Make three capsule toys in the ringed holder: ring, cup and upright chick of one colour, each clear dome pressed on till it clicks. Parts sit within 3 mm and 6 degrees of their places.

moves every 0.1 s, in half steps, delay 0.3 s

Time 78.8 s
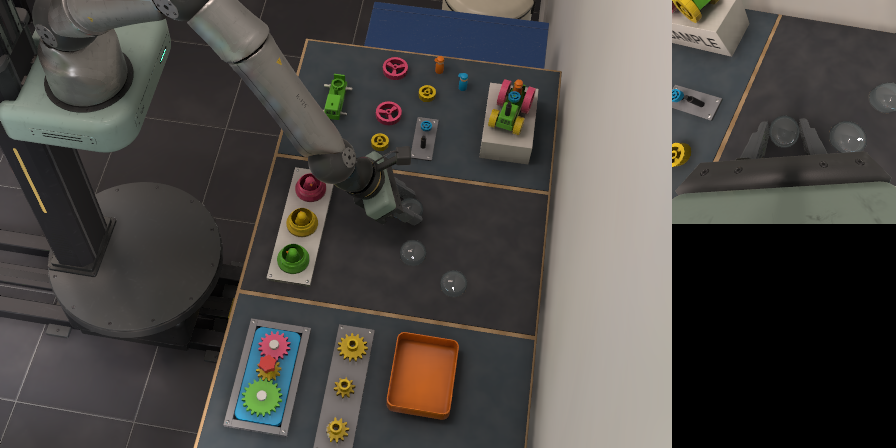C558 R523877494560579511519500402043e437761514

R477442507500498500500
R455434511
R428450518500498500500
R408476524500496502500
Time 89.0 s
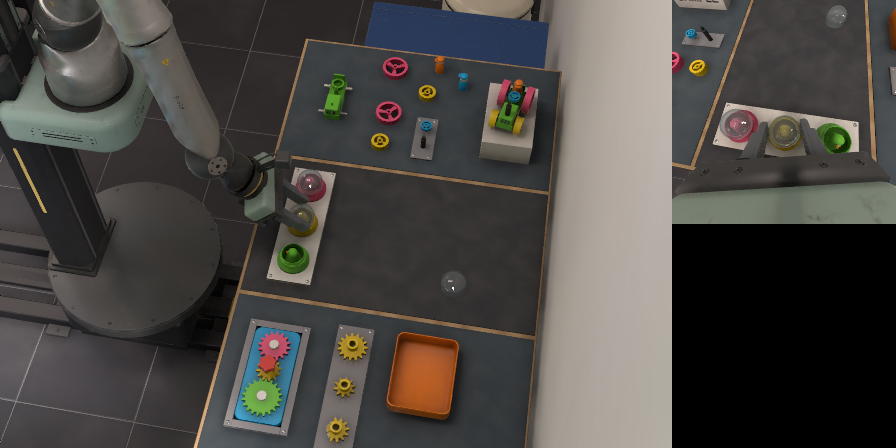C558 R475871487561579503505500400044e410743511

R500520500
R500518500
hold
hold
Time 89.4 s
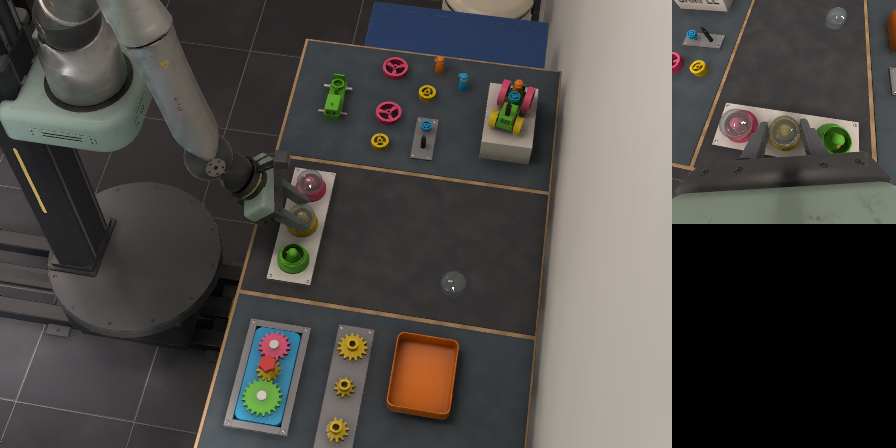C558 R475871487562578503505499400044e410743511

R500510500
R500504500500500504516
R500502500
hold
R500500500500500500500
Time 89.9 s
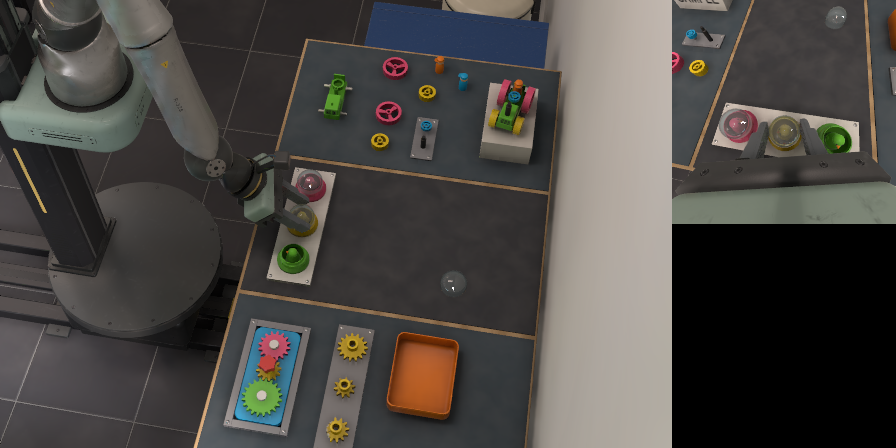C558 R475871487561579503505500400052e410743511

hold
hold
R502484498
R511468495
R538462482
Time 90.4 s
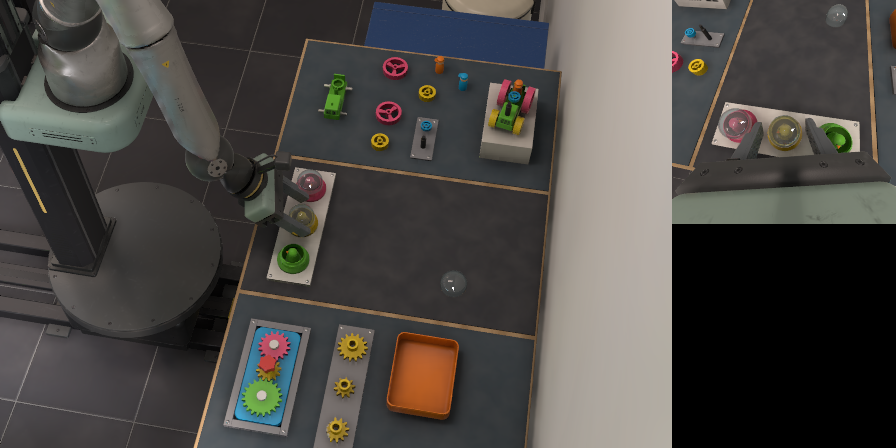C558 R475871487561579503505500400060e410743511

R567468468500500500506
R582482461
R588492458
R592498458
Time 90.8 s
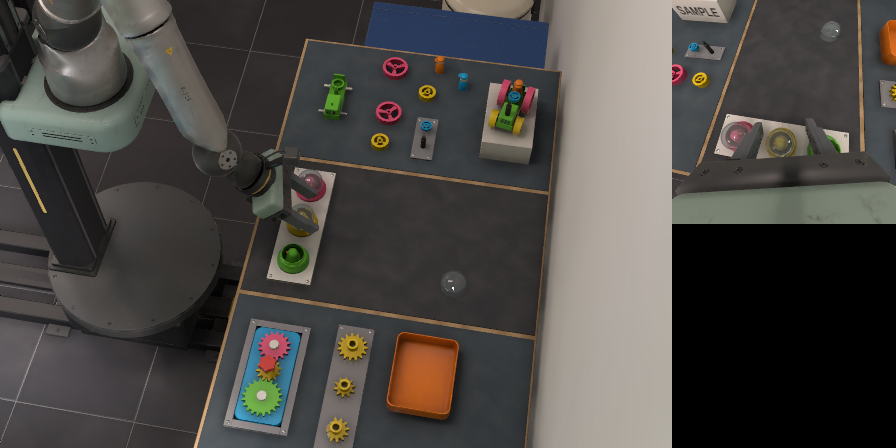C558 R483864482561579503505500400062e410742513

R592500458
R592500456500502498500
R590500456
R590500456
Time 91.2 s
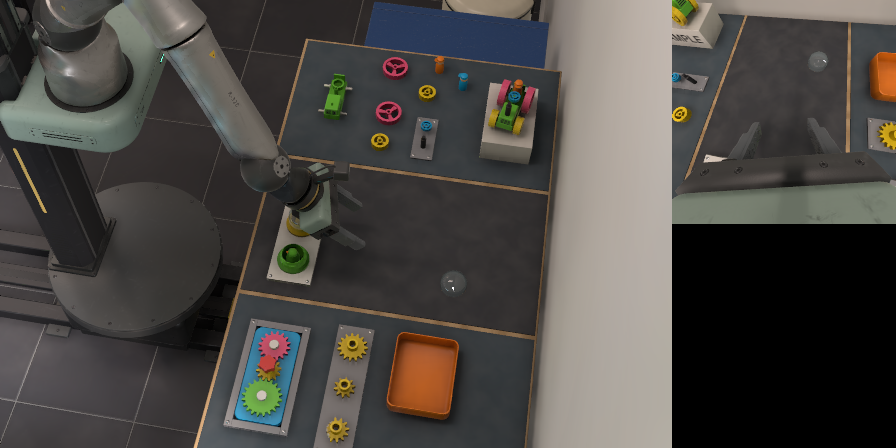C558 R503863473561579503505500400066e422750511

R590500456500500498500
R586502458
R578504463
R565508469500502498500
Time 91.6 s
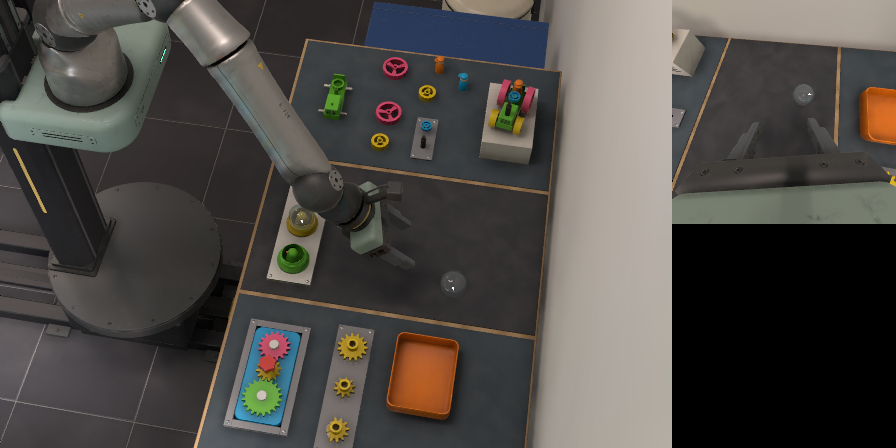C558 R523863464561579503505500400066e435762510

R549512474
R528516485
R512516497
R502508500
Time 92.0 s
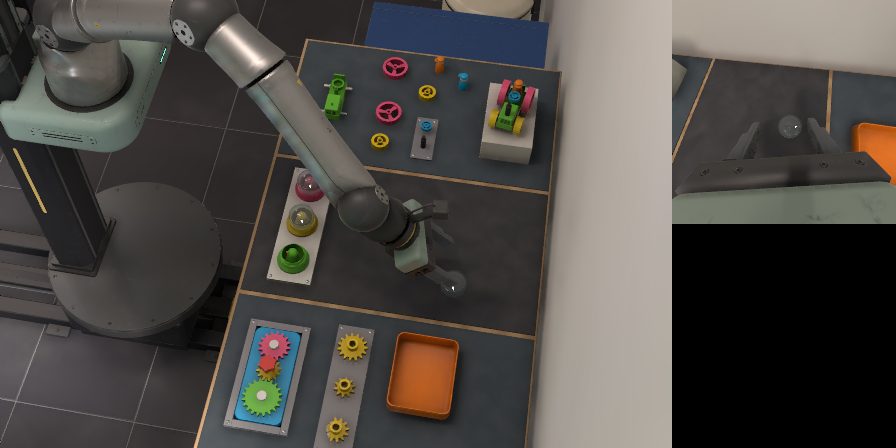C558 R538865457562579503504500400066e444775509

hold
hold
R500500500
R500504500
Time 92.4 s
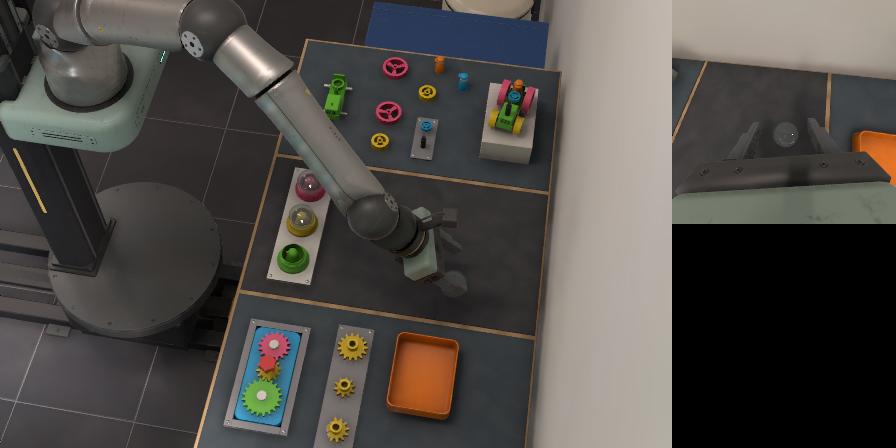C558 R539867456562578503504500400066e445777508

R500518500
R500532500
R500538498
R500534498
R500526500
